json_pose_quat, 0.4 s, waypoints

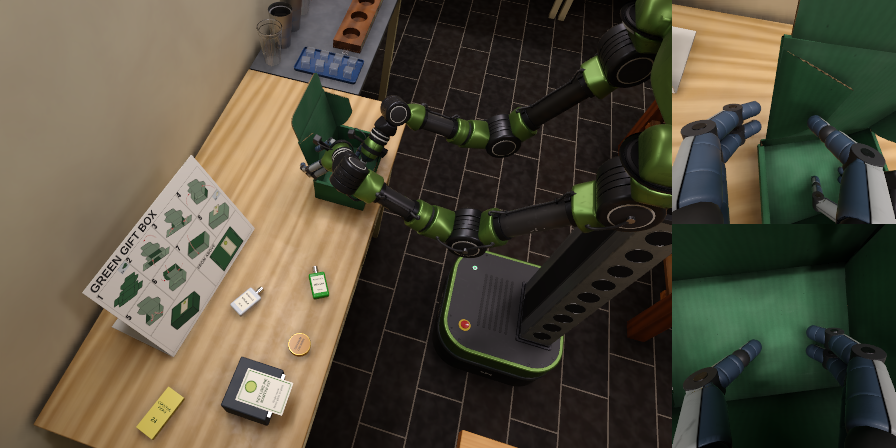R 687 -17 882, 36 -7 -93, -3 -100 6, 49, tips 0 -34 145, 12 32 147, -12 32 146. L 791 111 1019, 68 -27 -68, -20 -96 18, 51, tips 0 35 146, 12 -33 147, -12 -33 147. Base. Camera 492 935 2089, 14 -51 -85, -95 -30 3
{"right": {"position": [0.687, -0.017, 0.882], "rotation": [0.031, 0.983, -0.010, 0.181], "gripper": 0.049, "thumb": [0.000, -0.034, 0.145], "index": [0.012, 0.032, 0.147], "middle": [-0.012, 0.032, 0.146]}, "left": {"position": [0.791, 0.111, 1.019], "rotation": [0.123, 0.914, -0.058, 0.382], "gripper": 0.051, "thumb": [0.000, 0.035, 0.146], "index": [0.012, -0.033, 0.147], "middle": [-0.012, -0.033, 0.147]}, "base": [0.000, 0.000, 0.000]}

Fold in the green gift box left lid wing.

{"right": {"position": [0.686, -0.018, 0.864], "rotation": [0.038, 0.984, -0.010, 0.172], "gripper": 0.061, "thumb": [0.000, -0.043, 0.146], "middle": [-0.012, 0.039, 0.149]}, "left": {"position": [0.774, 0.119, 1.018], "rotation": [0.143, 0.921, -0.042, 0.360], "index": [0.012, -0.032, 0.147], "middle": [-0.012, -0.033, 0.146]}}
